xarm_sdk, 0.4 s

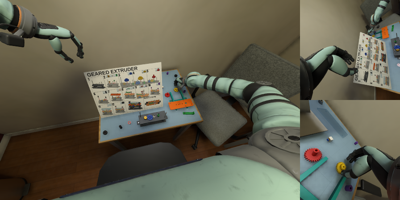R 551 -336 40, 0 0 -100, 100 8 0, 34, tips 13 16 104, 20 63 106, 6 63 106. L 465 159 437, 1 0 -100, -66 75 -1, 20, tips 13 -23 105, 20 -56 105, 5 -56 105. Base. Head -13 54. Camera 97 -16 679, 51 -13 -85, -22 -98 1
right.set_servo_cartesian([551.1, -336.2, 39.6, 179.8, -0.1, 94.9])
right.set_gripper_position(362)
right.move_thumb(12.5, 15.9, 104.5)
right.move_index(19.9, 62.7, 105.7)
right.move_middle(5.6, 63.0, 105.6)
left.set_servo_cartesian([464.6, 159.1, 436.9, -179.7, 0.2, -138.7])
left.set_gripper_position(214)
left.move_thumb(12.7, -22.8, 104.6)
left.move_index(19.9, -55.8, 105.5)
left.move_middle(5.0, -55.6, 105.3)
base.move(0.0, 0.0, 0.0)
head.move(-12.7, 54.4)

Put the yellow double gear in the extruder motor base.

right.set_servo_cartesian([550.2, -336.0, 30.1, 179.9, -0.1, 94.4])
right.set_gripper_position(249)
right.move_thumb(12.5, 20.9, 104.5)
right.move_index(19.9, 56.7, 105.7)
right.move_middle(5.6, 57.0, 105.6)
left.set_servo_cartesian([464.6, 159.1, 437.0, -179.6, 0.2, -138.7])
left.set_gripper_position(219)
left.move_thumb(12.8, -22.6, 104.6)
left.move_index(20.0, -56.0, 105.5)
left.move_middle(4.5, -55.3, 105.3)
base.move(-0.1, 0.0, 0.0)
head.move(-12.7, 54.3)
